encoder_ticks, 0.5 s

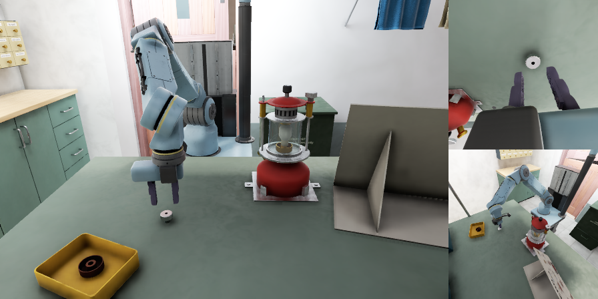R joints 17 43 33 83 -46 72 -8, 642 23 62, 1 0 -100, 16 -99 0, 35. Torso joints 391. Base. Camera 1184 180 405, -92 -7 -39, -6 100 -3
2243,2539,2426,2989,1529,2870,1957,35,391,0,0,2048

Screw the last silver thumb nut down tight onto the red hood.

2244,2542,2425,2993,1529,2861,1956,35,391,0,0,2048
